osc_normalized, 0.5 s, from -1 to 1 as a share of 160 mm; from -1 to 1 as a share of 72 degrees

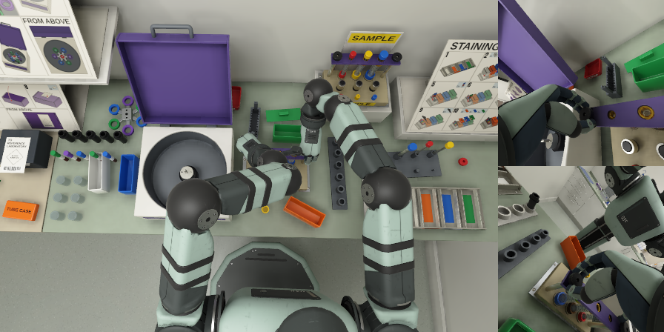R 503 -82 140, -1 0 -100, -100 4 1, 20, tips 13 23 104, 20 55 105, 5 55 105, -9 36 47. L 500 86 141, 0 1 -100, -79 -61 -1, 20, tips 13 -22 104, 20 -55 106, 5 -55 105, -8 -36 47. Base. Camera 228 81 1036, 25 1 -97, 4 -100 0

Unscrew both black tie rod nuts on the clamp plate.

[-0.005, 0.000, 0.004, -0.002, 0.001, -0.593, 0.39, 0.005, -0.075, 0.016, 0.007, 0.044, 0.010, 0.000, 0.041, 0.011, 0.000, -0.007, 0.000, -0.003, -0.006, 0.001, -0.005, 0.012, -0.596, 0.40, -0.009, 0.056, 0.010, 0.010, -0.051, 0.011, 0.004, -0.041, 0.010, 0.000, 0.000, 0.000, 0.000, 0.000, 0.000]
